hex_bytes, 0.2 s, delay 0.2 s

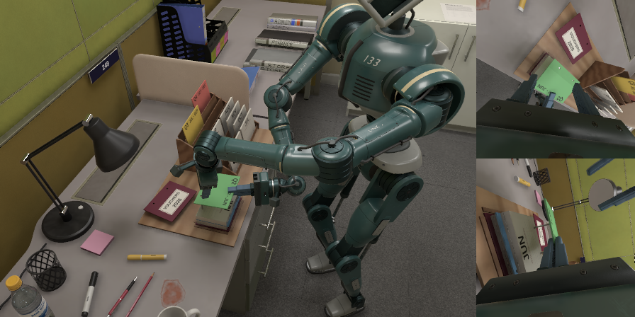R -37 928 873, -100 5 -4, -6 -100 2, 2. L -118 818 804, -16 94 30, -22 -33 92, 70. Base. Camera 1047, -1 67 74, 100 2 0

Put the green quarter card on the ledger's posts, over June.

7FA74C81686D7FF820FF28008008008008008005D1800800800
